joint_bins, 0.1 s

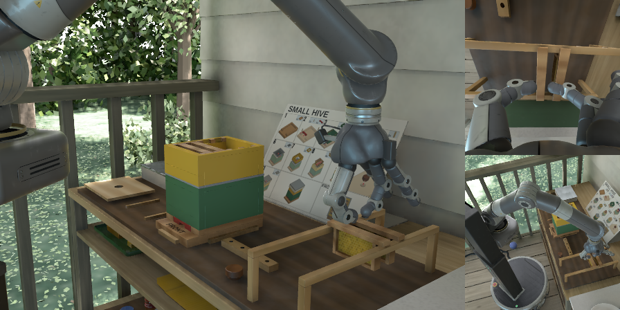R joints 80 47 19 86 -32 56 -35, 308 -581 139, 3 -2 -100, 81 -58 3, 19, tips 0 -22 158, 30 124 157, 0 20 160, -30 125 157. Torso joints 797. Base. Camera -542 -611 445, 93 30 -23, 30 -95 0

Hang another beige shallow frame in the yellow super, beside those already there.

129 130 129 128 129 126 127 31 128 128 128 128 128 128 128 128 128 128 128 128 128 128 128 128
